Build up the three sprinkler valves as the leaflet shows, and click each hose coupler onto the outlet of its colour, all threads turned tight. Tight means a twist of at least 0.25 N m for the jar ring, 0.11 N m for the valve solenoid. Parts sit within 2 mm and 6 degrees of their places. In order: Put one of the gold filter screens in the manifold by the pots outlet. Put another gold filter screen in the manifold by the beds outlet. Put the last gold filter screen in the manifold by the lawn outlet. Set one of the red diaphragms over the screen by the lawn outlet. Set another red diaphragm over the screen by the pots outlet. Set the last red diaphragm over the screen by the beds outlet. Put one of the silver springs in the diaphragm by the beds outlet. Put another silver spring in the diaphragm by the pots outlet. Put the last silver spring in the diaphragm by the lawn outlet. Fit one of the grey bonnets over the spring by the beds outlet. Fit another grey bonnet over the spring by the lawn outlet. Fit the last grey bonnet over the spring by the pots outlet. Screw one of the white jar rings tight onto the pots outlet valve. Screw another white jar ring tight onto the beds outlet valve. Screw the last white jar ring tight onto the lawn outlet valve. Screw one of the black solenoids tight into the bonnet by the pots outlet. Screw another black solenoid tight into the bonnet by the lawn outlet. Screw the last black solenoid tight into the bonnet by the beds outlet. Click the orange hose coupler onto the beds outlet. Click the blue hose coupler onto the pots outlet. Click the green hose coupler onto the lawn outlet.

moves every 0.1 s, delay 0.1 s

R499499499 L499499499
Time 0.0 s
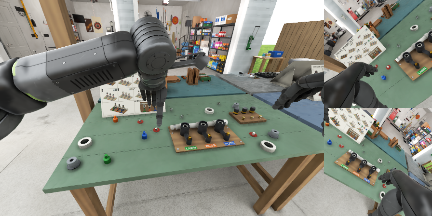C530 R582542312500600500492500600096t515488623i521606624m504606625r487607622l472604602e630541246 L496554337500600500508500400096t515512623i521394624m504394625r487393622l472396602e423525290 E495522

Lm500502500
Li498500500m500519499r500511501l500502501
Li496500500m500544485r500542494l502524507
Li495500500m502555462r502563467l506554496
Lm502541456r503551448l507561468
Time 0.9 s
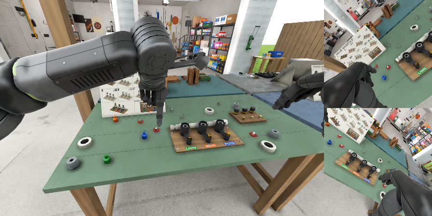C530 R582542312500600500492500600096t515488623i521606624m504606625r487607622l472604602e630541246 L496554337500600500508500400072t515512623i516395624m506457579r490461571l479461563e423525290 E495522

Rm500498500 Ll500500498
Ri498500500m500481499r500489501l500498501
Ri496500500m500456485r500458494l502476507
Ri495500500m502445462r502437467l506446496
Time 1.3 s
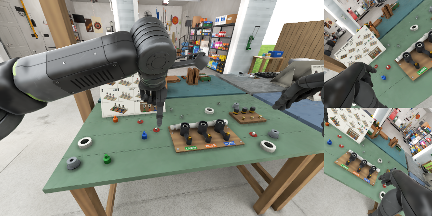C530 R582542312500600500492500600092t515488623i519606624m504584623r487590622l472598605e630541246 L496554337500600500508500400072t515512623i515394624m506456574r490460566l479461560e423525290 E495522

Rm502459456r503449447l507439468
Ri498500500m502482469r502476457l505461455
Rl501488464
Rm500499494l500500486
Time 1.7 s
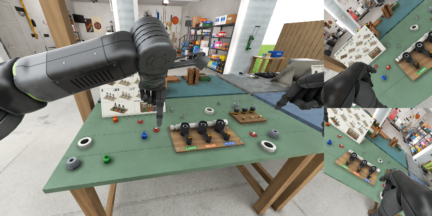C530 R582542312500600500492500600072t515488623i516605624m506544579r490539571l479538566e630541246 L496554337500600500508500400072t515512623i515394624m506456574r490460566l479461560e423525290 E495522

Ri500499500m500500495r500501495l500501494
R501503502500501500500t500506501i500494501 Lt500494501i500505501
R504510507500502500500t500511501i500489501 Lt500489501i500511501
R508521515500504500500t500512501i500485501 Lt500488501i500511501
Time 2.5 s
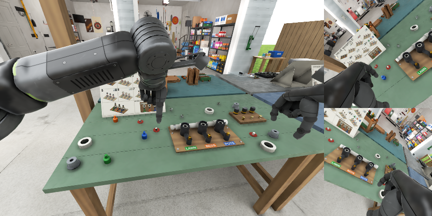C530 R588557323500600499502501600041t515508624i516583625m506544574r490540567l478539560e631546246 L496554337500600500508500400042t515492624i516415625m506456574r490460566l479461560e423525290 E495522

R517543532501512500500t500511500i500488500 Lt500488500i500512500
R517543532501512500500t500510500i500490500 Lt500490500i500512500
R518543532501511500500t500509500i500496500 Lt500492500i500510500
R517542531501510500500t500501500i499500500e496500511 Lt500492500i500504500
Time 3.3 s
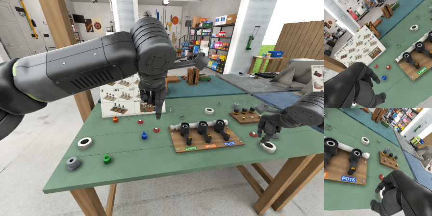C530 R602593348500600500530500595010t516528624i516563625m506543574r490540565l479539559e630550253 L495554337500600500508500400010t515471624i515436625m506457574r490460566l478461560e423525290 E495522

Rt499499501i499504501m500500501r500500501l500500501 Lm500500501
Rm500500502r500500501l500500501 Lt500504501r500500501
R499498499m500500502
Rt500494501
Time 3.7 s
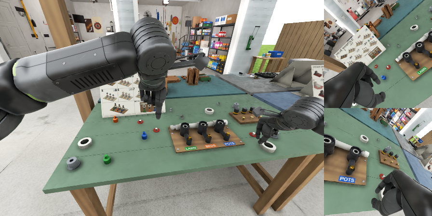C530 R603594349500600500531500595011t515529624i515565625m506544575r490540566l479539560e630550254 L495554337500600500508500400012t515472624i515435625m506456575r490460566l479461560e423525290 E495522

hold
hold
R498498498 L499498498
R498497498 L498498497
hold
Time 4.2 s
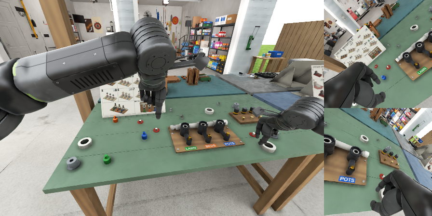C530 R603594349500600500531500595013t515527624i515566625m506544574r490540566l479539560e630550254 L495554336500600500508500400012t515472624i515435625m506456575r490460566l479461560e423525290 E495522

hold
hold
hold
B504496500
B511490500
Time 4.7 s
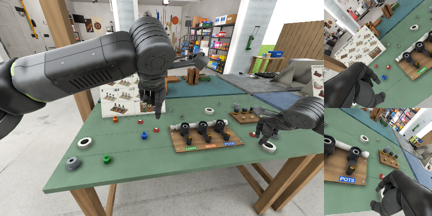C530 R603594349500600500531500595013t515527624i515566625m506544574r490540566l479539560e630550254 L495554336500600500508500400012t515472624i515435625m506456575r490460566l479461560e423525290 E495522

B520482500
R502502502499501501500 B527475500
B534468501
B539463501
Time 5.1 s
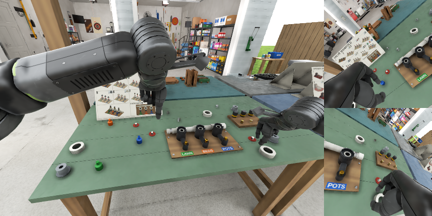C530 R603594349500600500532500595013t515527624i515566625m506544574r490540566l479539560e629550253 L496553337500600500508500400012t515472624i515435625m506456575r490460566l479461560e422525289 E495522

B544458500
B547455500
B549454500
B550454501
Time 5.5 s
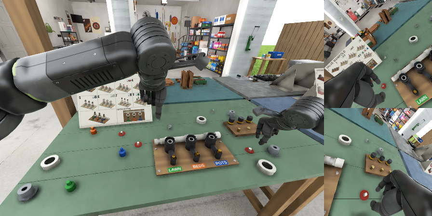C530 R603594349500600500532500595013t515527624i515566625m506544574r490540566l479539560e627550251 L496554336500600500508500400012t515472624i515435625m506456575r490460566l479461560e421525288 E495522

B549454501
B546456501
B543460500
B539464500
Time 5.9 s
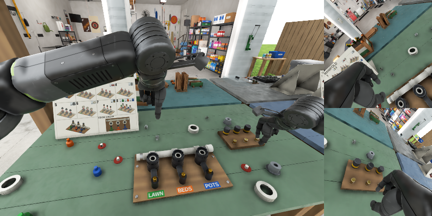C530 R602594348500600500532500595013t515527624i515566625m506544574r490540566l479539560e627550251 L495554336500600499508499400012t515472624i515435625m506456575r490460566l479461560e420525287 E495522

B533470500
B525477500
B518483500
B510490500
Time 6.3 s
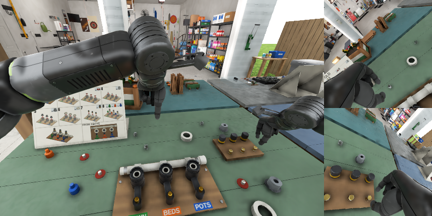C530 R602594348500600500532500595013t515527624i515566625m506544574r490540566l479539560e629550252 L495554336500600500508500400012t515472624i515435625m506456575r490460566l479461560e422525289 E495522

hold
hold
hold
hold
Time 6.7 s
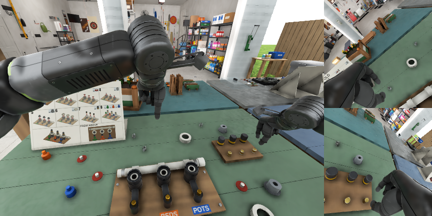C530 R602593348500600500532500595013t515527624i515566625m506544574r490540566l479539560e630550254 L495553336500600500508500400012t515472624i515435625m506456575r490460566l479461560e422525290 E495522

hold
hold
hold
hold
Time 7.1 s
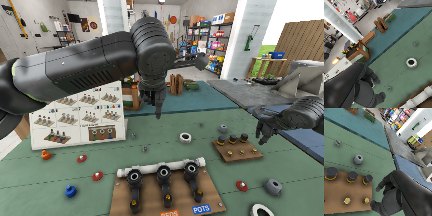C530 R603594348500600500532500595013t515527624i515566625m506544574r490540566l479539560e629550254 L495554336500600500508500400012t515472624i515435625m506456575r490460566l479461560e423525290 E495522

E500501
L499499499 E499516
E498542
E498566
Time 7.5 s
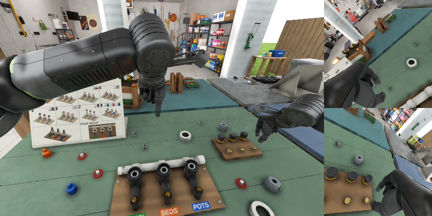C533 R602592349500600500531500595013t515527624i515566625m506544574r490540566l479539560e629549255 L495552337500600500508500400012t515472624i515435625m506456575r490460566l479461560e423524290 E495525

R499499499 E497573
E498557
hold
hold
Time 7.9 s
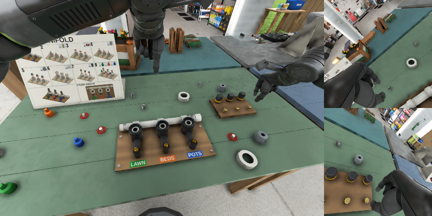C547 R601587353500600500530500595013t515527624i515566625m506544574r490540566l479539560e629543258 L494547339500600500510500400012t515472624i515435625m506456575r490460566l479461560e422519292 E494540

hold
hold
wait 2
R499507498
R499515496
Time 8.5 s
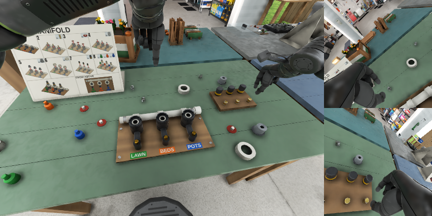C549 R601586353500600500530500595013t515527624i515566625m506544574r490540566l479539560e629543259 L493546339500600500510500400012t515472624i515435625m506456575r490460566l479461560e422518292 E494541

R499520496
R499517497
R499511498
R499503498
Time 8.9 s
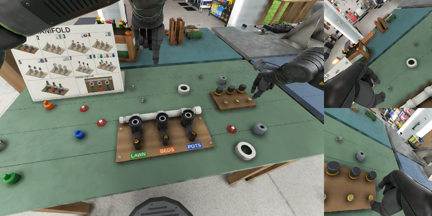C549 R600594352500600500530500595013t515527624i515566625m506544574r490540566l479539560e630545258 L493546339500600500510500400012t515472624i515435625m506456575r490460566l479461560e422518292 E494541

hold
hold
hold
R499503500
R499509500
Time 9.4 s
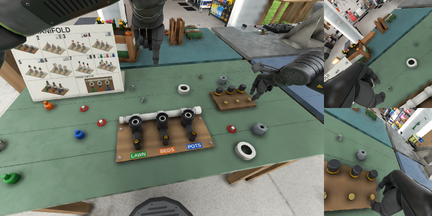C549 R600595352500600500530500595013t515527624i515566625m506544574r490540566l479539560e630545258 L493546339500600500510500400012t515472624i515435625m506456575r490460566l479461560e422518292 E494541

R500512500
R500510499
R499505499
hold
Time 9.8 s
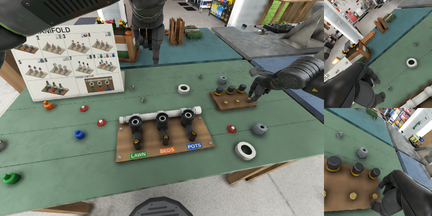C549 R600599353500600500530500595013t515527624i515566625m506544574r490540566l479539560e630546258 L493546339500600500510500400012t515472624i515435625m506456575r490460566l479461560e422518292 E494541

hold
hold
Rt500506500i500495500
hold
Ri500495500
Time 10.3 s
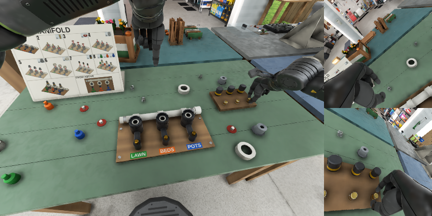C549 R600600353500600500530500595008t515531624i515563626m506543574r490540566l479539560e630546259 L493546339500600500510500400012t515472624i515435625m506456575r490460566l479461560e422518292 E494541

Rt500505500i501494500
Rt500504500i501495500
Rt500504500
Rt500503498i500496498
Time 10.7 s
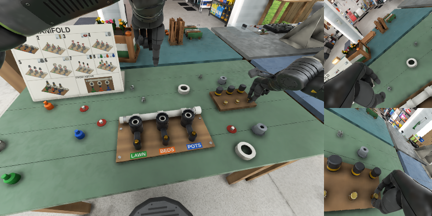C549 R600600353500600500530500595003t515534625i516560626m506543574r490540566l479539560e630546259 L493546339500600500510500400012t515472624i515435625m506456575r490460566l479461560e422518292 E494541

Rt501508497i501491497m500500497r500500498l500501498
Rt501510496i501489496r500500497l501500497
Rt501510497i502491497m500500497l501500497
R499494499i502491497m500500497r500500497l501501497 L495501498
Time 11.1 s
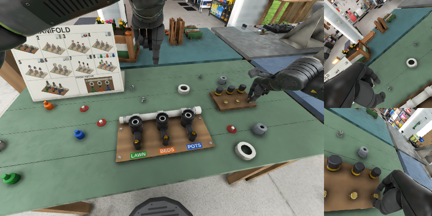C549 R600600353500600500530500595002t515534624i516558625m506544572r490540564l479539557e630546259 L493546339500600500510500400012t515472624i515435625m506456575r490460566l479461560e422518292 E494541

R499484498m500500497r500500497l501500498 L488503496
R491475493501501499500m500500497l500500498 L477507494
R478470485m500500497r500500497l500500498 L466510491
R465472478500502500500 L457514490
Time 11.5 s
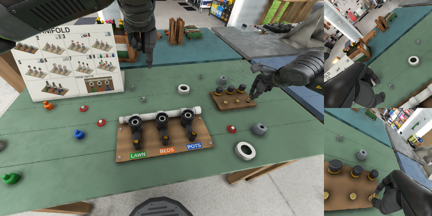C549 R598594351500600501531499595002t515534624i517558625m506544568r490540561l479540555e629545258 L487548338500600500510500400012t515472624i515435625m506456575r490460566l479461560e417519291 E494541

R455478475m500500497r500501497l500501498 L452515489
R449487474499502500500e493486513 L450517489e455515480
R446493476500502500500m500500497r500501498l500501498 L450517488e457514477
R445496478500502500500 L450517488e458516474
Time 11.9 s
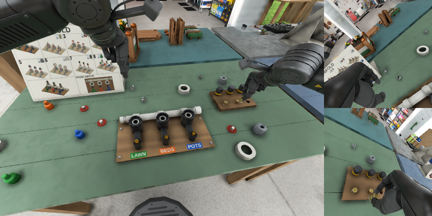C549 R577586340500600501534499594002t515534624i517558625m506544565r490541558l478541552e627540263 L466556334500600500510500400012t515472624i515435625m506456575r490460566l479461560e395527283 E494541

R445497479499502500500 L450517488e460518471
R445497480499502500500t502510497m500501499r500501499l500501499 L450518489e462519468
R443494481500502500500 L450517489
R443493481500502500500 L450516488
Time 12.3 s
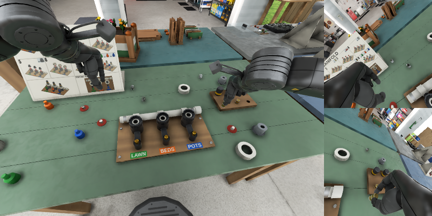C549 R558585333501600501536499593002t515534624i517558625m506544563r490541556l478542551e621534273 L448563330500600500510500400012t515472624i515435625m506456575r490460566l479461560e383533273 E494541

R443492482500502500500r499502499 L449517488
R446492483500502501500e455477534 L450516488
R449493485499502501500 L451517488
R459497487 L454517489
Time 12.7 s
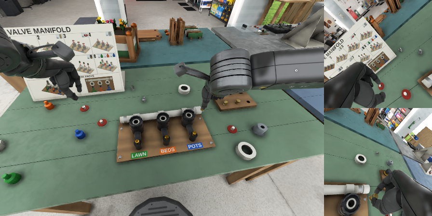C549 R535582326500600501539499592002t516534624i517558625m506545563r490543556l478542550e605525288 L428570325500600500510500400012t515472624i515435625m506456575r490460566l479461560e370541257 E494541

R473504491 L457516490
R487506495500501500500 L467514492
R496504498 L479512494
L490509497
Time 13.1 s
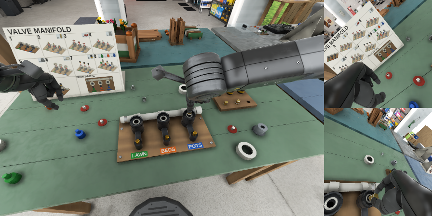C549 R525584324501600500540499591002t516534624i517558625m506545563r490543555l478542550e592521297 L411578322500600500510500400012t515472624i515435625m506456575r490460566l479461560e363548239 E494541

hold
L500500499
hold
hold
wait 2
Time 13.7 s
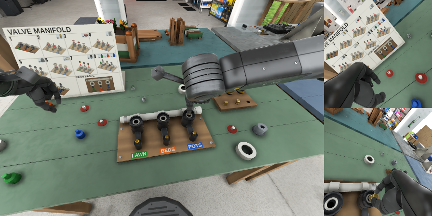C549 R525584324501600500540500591002t516534624i517558625m506545563r490543556l478542550e592521296 L409579321500600500510500400012t515472624i515435625m506456575r490460566l479461560e363548238 E494541

R503499499 L503498499
hold
L503498499
hold
hold
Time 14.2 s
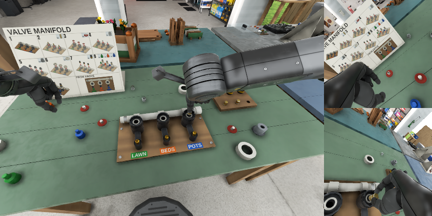C549 R525584324501600500540500591002t516534624i517558625m506545563r490543556l478542550e592521296 L410579321500600500510500400012t515472624i515435625m506456575r490460566l479461560e363548238 E494541

hold
R501503499501500499500
R501506499502500498500
R501508499
R501507500
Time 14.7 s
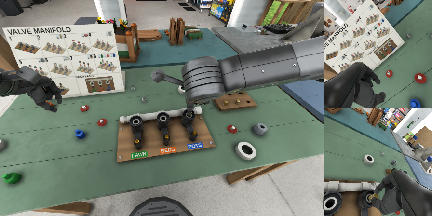C549 R525585324502600501540498591002t516534624i517558625m506545563r490543556l478542550e592522297 L410579322500600500510500400012t515472624i515435625m506456575r490460566l479461560e363548238 E494541

R501508499
R501508499
R501507499
R501506499
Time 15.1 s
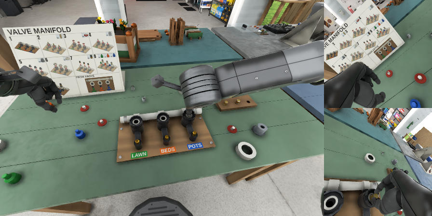C549 R525589324503600502540497591002t516534624i517558625m506545563r490543556l478542550e591523298 L410579321500600500510500400012t515472624i515435625m506456575r490460566l479461560e363548238 E494541

hold
R501501499
hold
hold
Rt501505499i500495499
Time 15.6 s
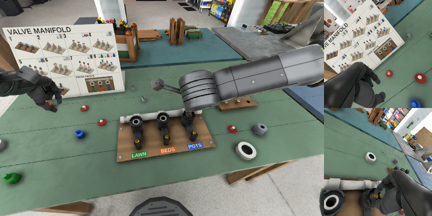C549 R525591324502600502540497591002t516534624i517558625m506545563r490543556l478542550e591524299 L410579321500600500510500400012t515472624i515435625m506456575r490460566l479461560e363548238 E494541

Rt500499500i500499500
Ri500501500
Rt500498500i500501500
R501499499t500497500i500502499
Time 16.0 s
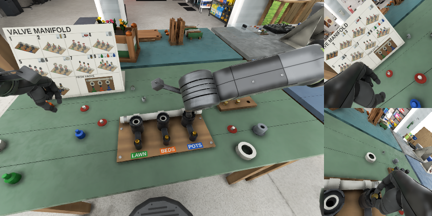C549 R525591324502600502540497591003t516534624i516559626m506545563r490543555l478542550e591524299 L410579321500600500510500400012t515472624i515435625m506456575r490460566l479461560e363548238 E494541

Ri500502500
Rt500496501i500502500
Ri500502500
Ri500503500
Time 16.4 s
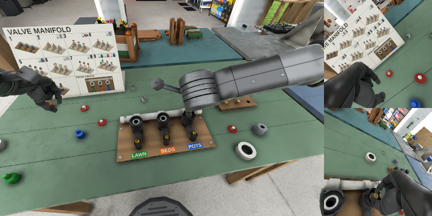C549 R525590324502600502540497591005t516533624i517560625m506545563r490543555l478542550e591524299 L410579321500600500510500400012t515472624i515435625m506456575r490460566l479461560e363548238 E494541

Rt500495500
R504498500
R509495503501499500500i499503501
R519494507t499496501
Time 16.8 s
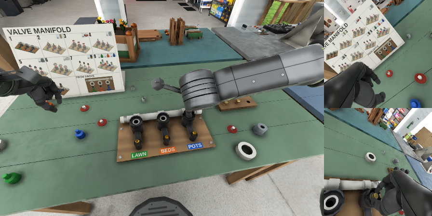C549 R526590324502600502540497592008t516530624i517561625m506545563r490543556l478542550e593524298 L410579321500600500510500400012t515472624i515435625m506456575r490460566l479461560e363548238 E494541

R531496512500499500500t499500500i498502500m500499511r500497510l501497509
R542499516499498501500t500506499i500495498m500499510r500497509l501497508e539509474
R547501519t500511498i501490497m500500504r500499504l501499503e542512470
R549502520500498501500t500500501i500501500m500500503r500500503l500500503e542515467
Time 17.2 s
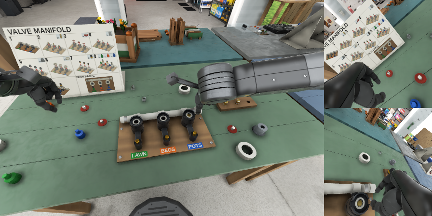C549 R537589329502600502538498592008t515530624i515562625m507543571r490540563l479539557e603526291 L410579321500600500510500400012t515472624i515435625m506456575r490460566l479461560e363548238 E494541

R548503520500497501500t500501500i500500501m500500501r500500501l500500501e537517467
R548504520500497500500t500495501i499506502m500500502r500500502
R549503520500497500500m500500502r500500501l500500501
R549503520500497500500
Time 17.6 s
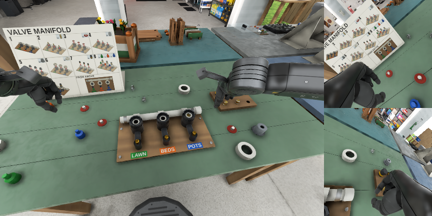C549 R556591337501600501535499594004t515533624i516560625m507544573r490540565l478539559e618533278 L410579322500600500510500400012t515472624i515435625m506456575r490460566l479461560e362548238 E494541

R549503520500498501500r500500501
R546503519500498501500
R542503518500498500500i500501500l501500500
R534504514500498500500
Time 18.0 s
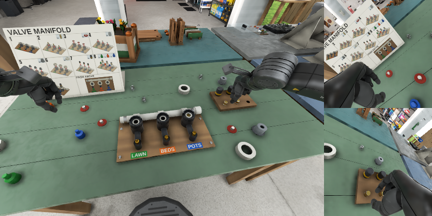C549 R578593347499600500531500595008t515530624i515563625m507543575r490540566l478539560e627541265 L410579322500600500510500400012t515472624i515435625m506456575r490460566l479461560e362548238 E494541

R522507509
R511507504
R503503501
R500499500
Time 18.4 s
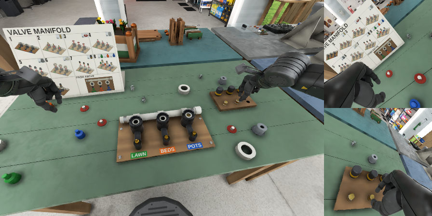C549 R586595350499600500530500595008t515530624i516563625m507544575r490540566l479539560e628543264 L410579322500600500510500400012t515472624i515435625m506456575r490460566l479461560e362548238 E494541

hold
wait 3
R499499499
hold
hold
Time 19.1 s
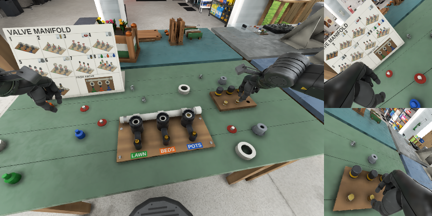C549 R586595350500600500530500595008t515530624i516563625m507544575r490540566l479539560e628543264 L410579322500600500510500400012t515472624i515435625m506456575r490460566l479461560e362548238 E494541

hold
Rt500496500i500503500
hold
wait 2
R499501500
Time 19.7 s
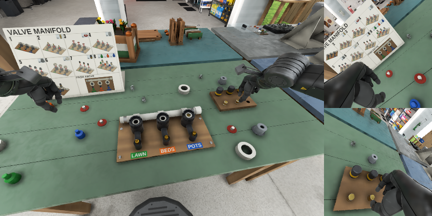C549 R586595350500600500530500595013t515527624i516566625m507544575r490540566l479539560e628543264 L410579322500600500510500400012t515472624i515435625m506456575r490460566l479461560e362548238 E494541

R499506500
R500510499e499499502
R500511499
R500508499
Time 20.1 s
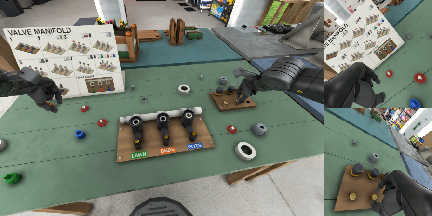C549 R586600351500600500530500595013t515527624i516566625m507544575r490540566l479539560e628543265 L410580322500600500510500400012t515472624i515435625m506456575r490460566l479461560e362548238 E494541

hold
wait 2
Rt500502500i500498500
Rt500504500i500496500
Ri500496500
